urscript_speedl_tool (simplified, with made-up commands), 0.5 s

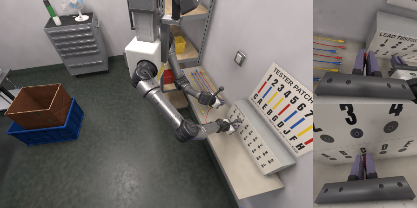R 535 938 543, 85 48 20, 23 0 -97, 11. L 451 829 688, 86 47 19, 21 0 -98, 11. Base. Camera 1004, -2 77 64, 100 3 0

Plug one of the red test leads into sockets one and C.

right: speedl(in_tool([0.011, 0.000, 0.009, 0.00, 0.00, 0.00]), a=5)
right: rq_move(255)
left: speedl(in_tool([0.000, 0.000, 0.000, 0.00, 0.00, 0.00]), a=5)
left: rq_move(254)
set_base([0.000, 0.000, -0.002])
